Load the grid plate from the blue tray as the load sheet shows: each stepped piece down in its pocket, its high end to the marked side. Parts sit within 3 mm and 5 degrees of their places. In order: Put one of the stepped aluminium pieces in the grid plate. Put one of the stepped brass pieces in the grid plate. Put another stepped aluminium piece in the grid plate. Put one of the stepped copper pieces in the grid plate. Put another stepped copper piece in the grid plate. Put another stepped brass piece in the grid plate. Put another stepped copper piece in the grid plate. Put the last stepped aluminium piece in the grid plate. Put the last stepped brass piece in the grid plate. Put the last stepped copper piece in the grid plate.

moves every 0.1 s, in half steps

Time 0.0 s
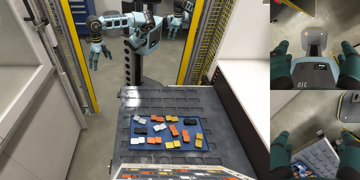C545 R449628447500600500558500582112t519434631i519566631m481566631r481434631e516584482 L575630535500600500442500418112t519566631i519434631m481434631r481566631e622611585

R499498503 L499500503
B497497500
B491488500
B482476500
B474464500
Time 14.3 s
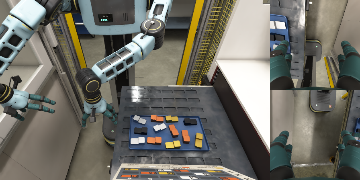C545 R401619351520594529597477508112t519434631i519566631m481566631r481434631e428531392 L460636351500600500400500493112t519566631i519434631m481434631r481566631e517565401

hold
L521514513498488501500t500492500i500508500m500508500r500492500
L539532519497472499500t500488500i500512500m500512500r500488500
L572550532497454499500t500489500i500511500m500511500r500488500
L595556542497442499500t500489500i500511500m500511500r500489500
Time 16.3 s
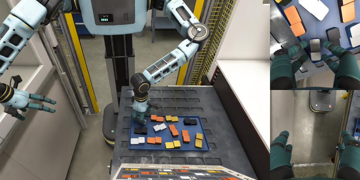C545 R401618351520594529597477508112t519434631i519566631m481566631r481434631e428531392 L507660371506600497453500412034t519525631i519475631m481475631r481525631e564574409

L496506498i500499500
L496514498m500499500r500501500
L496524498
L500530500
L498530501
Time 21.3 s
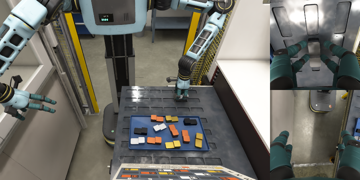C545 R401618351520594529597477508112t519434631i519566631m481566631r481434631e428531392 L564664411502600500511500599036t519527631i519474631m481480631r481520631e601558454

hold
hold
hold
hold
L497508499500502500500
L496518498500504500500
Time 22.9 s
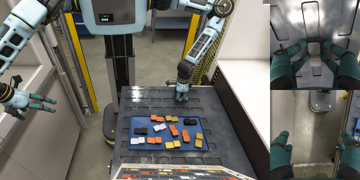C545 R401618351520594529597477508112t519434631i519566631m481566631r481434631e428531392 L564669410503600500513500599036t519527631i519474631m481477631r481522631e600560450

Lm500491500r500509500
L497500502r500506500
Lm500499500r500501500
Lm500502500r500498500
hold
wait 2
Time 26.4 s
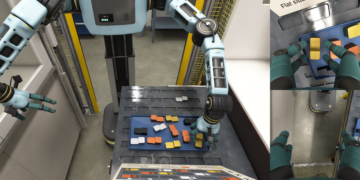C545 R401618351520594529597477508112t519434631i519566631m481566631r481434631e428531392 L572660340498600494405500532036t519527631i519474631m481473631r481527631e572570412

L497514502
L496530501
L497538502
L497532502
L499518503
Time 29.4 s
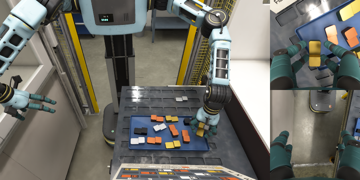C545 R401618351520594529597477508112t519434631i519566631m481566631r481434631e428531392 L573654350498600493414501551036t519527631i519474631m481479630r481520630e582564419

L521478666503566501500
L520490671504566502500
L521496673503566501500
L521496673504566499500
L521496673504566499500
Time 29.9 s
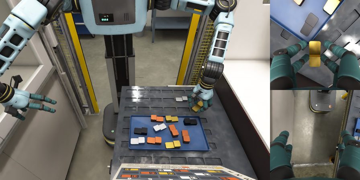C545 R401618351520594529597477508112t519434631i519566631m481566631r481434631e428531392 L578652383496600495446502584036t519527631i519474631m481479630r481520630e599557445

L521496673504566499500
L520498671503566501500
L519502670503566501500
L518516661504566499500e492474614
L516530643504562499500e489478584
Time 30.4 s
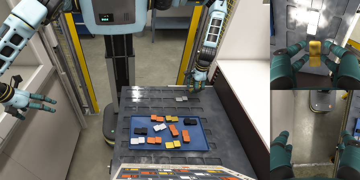C545 R401618351520594529597477508112t519434631i519566631m481566631r481434631e428532392 L583654417495600498489501599036t519527631i519474631m481479630r481520630e602551473

L512548605502546499500e492492539
L507556565e497504499
L504544531502510499500e502510484
hold
L499506506
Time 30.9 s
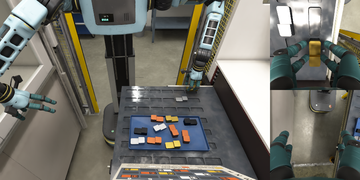C545 R401618351519594529597477508112t519434631i519566631m481566631r481434631e428532392 L584663427495600500504500600036t519527631i519474631m481479630r481520630e602551477

hold
hold
hold
hold
hold
L498498497
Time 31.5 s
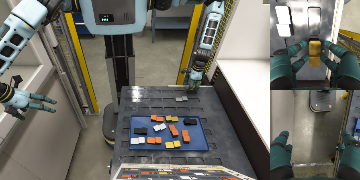C545 R401618351519594529597477508112t519434631i519566631m481566631r481434631e428532392 L584663428495600501504500600036t519527631i519474631m481479630r481520630e602551477

hold
hold
L498498501
hold
hold
hold
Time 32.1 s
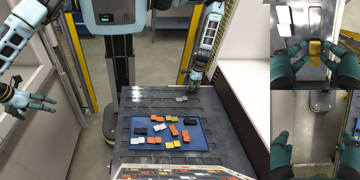C545 R401618351519594529597477508112t519434631i519566631m481566631r481434631e428532392 L584663427495600501504500600036t519527631i519474631m481479630r481520630e602551476

L498508501
L501518502
L498524501
L498522501
L497516502
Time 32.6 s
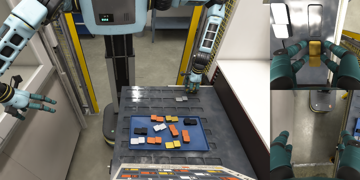C545 R401618351519594529597477508112t519434631i519566631m481566631r481434631e428532392 L584667427495600501504500600036t519527631i519474631m481479630r481520630e602552473

L499512503
L499506503
hold
hold
R497500502
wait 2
Lm500491500r500509500
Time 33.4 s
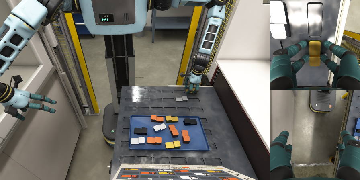C545 R401618351519594529597477508112t519434631i519566631m481566631r481434631e428532392 L584669427495600500504500600036t519527631i519474631m481479630r481520630e602553471

hold
Lm500491500r500509500
L498500501m500495500
Lm500500501r500500501
Lm500502501
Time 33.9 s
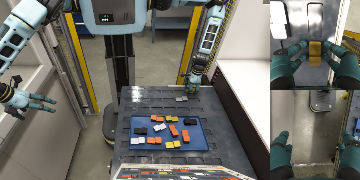C545 R401618351520594529597477508112t519434631i519566631m481566631r481434631e428532392 L584669427495600500504500600036t519527631i519474631m481470630r481529630e602553471

hold
Lm500502500
Lr500499500
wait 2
L498482501
L494464499500492500500
L484442484500452500500
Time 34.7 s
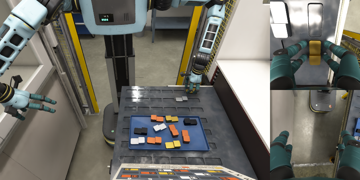C545 R401618351520594529597477508112t519434631i519566631m481566631r481434631e428532392 L584668427495600500504500600036t519527631i519474631m481473631r481527631e602552473

L469432468500408500500
L448440441500374500500
L431456418498356501500
L420476405498352501500
L414488396498350501500
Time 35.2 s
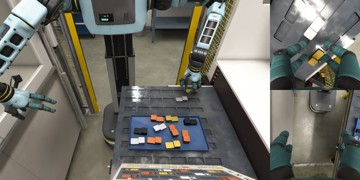C545 R401618351519594529597477508112t519434631i519566631m481566631r481434631e428532392 L575657415496600497431500572036t519527631i519474631m481473631r481527631e602553470

L412494397498350501500
L411496396497348499500
L411496398497348499500e471532370
L410498397497348499500
L411498396497350499500
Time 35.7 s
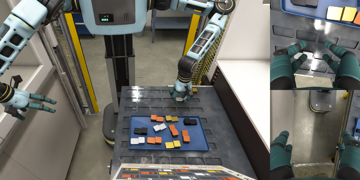C545 R401618351519594528597477508112t519434631i519566631m481566631r481434631e428532392 L557656394501600495403500476036t519527631i519474631m481473631r481527631e599559445

L411498396499350498500
L411498396499350498500
L412498397499348498500e416540392
L416502402496348498500e412536405
L421506411496352498500
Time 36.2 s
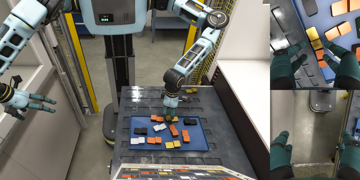C545 R401618351519594529597477508112t519434631i519566631m481566631r481434631e428531392 L540656372506600500473501404036t519527631i519474631m481473631r481527631e584567422

L435514428497368499500
L453518447497392499500
L474516472499428498500
L488510486
hold
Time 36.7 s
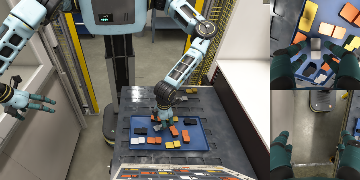C545 R401618351520594529597477508112t519434631i519566631m481566631r481434631e428531392 L531659361507600504541501409036t519527631i519474631m481473631r481527631e572573413

hold
L501498502498500501500
hold
hold
hold
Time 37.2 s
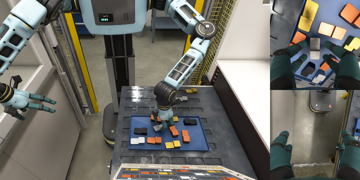C545 R401618351520594529597477508112t519434631i519566631m481566631r481434631e428531392 L531660361506600503543500409036t519527631i519474631m481473631r481527631e572573414

L499500503
hold
L501500504
L501500504
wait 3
L501516502
L501530502
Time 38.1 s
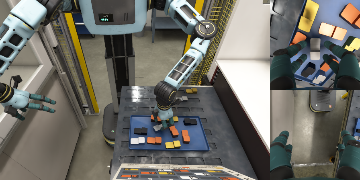C545 R401618351520594529597477508112t519434631i519566631m481566631r481434631e428531392 L531660361506600503543500409036t519527631i519474631m481473631r481527631e572573414

L501538502
L501532502
hold
hold
hold
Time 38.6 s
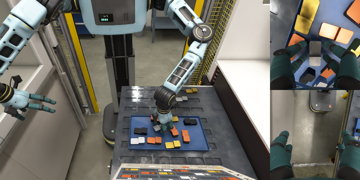C545 R401618351520594529597477508112t519434631i519566631m481566631r481434631e428531392 L531666361506600503542500409036t519527631i519474631m481473631r481527631e570576414

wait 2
L501500502
Lm500507501r500492501
Lm500515496r500485496
L499498503m500515496r500485496
Lm500514495r500486495
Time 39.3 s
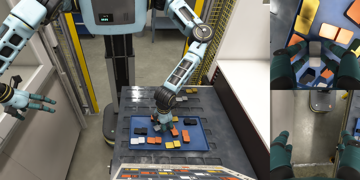C545 R401618351520594529597477508112t519434631i519566631m481566631r481434631e428531392 L531666361506600503542500409036t519527631i519474631m481479631r481521631e570576414

Lm500514495r500486495
hold
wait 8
L501480502
L501462504
L500438522498506501500
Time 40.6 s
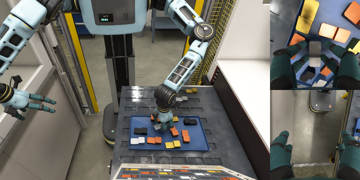C545 R401618351520594529597477508112t519434631i519566631m481566631r481434631e428531392 L531663362506600503542500409036t519527631i519474631m481480630r481520631e571575414

L501430545499514503500
L502438578498522504500
L503456606499524506500
L505476626501524504500e566476559
L504488636501524504500e558482562
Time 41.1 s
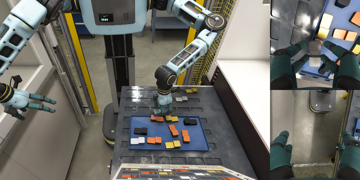C545 R401618351520594529597477508112t519434631i519566631m481566631r481434631e428531392 L532653379504600500529499404036t519527631i519474631m481480630r481520631e583569422

L504496639501524504500e553484566
L504498639502526506500
L504500639502526506500
L504500639502526506500
L503502638502524506500
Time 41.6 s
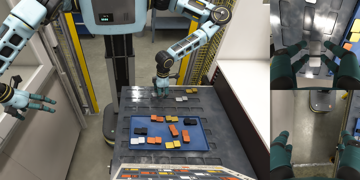C545 R401618351520594529597477508112t519434631i519566631m481566631r481434631e428531392 L533653406500600499512499401036t519527631i519474631m481480630r481520631e594566437

L502508636503524505500
L502522626502524503500
L500536608501524504500
L500548577
L499552546
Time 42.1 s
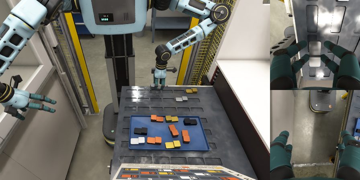C545 R401618351520594529597477508112t519434631i519566631m481566631r481434631e428531392 L534658427498600500497499400036t519527631i519474631m481480630r481520631e598566449

L500538522e495510489
Le495506489
L499506503
hold
hold
hold
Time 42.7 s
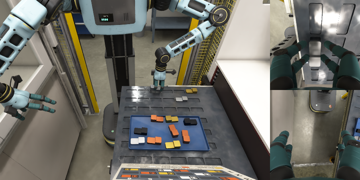C545 R401618351520594529597477508112t519434631i519566631m481566631r481434631e428532392 L534663429497600500496500400036t519527631i519474631m481480630r481520631e597568448

L500508500500502500500
L502518499
L502526499
L501526502
L499522503
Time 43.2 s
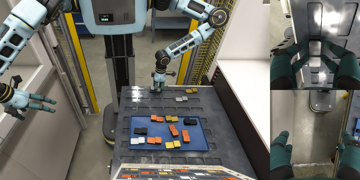C545 R401618351520594529597477508112t519434631i519566631m481566631r481434631e428532392 L534667429497600500495500400036t519527631i519474631m481480630r481520631e597570446

L497518502
hold
hold
hold
hold
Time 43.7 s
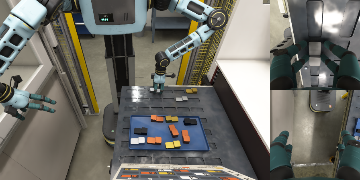C545 R401618351520594529597477508112t519434631i519566631m481566631r481434631e428532392 L534669429497600500495500400036t519527631i519474631m481480630r481520631e596571446

hold
Lm500493500r500507500
Lm500491500r500509500
Lm500491500r500509500
L499500503m500494500
Lm500499500r500501500
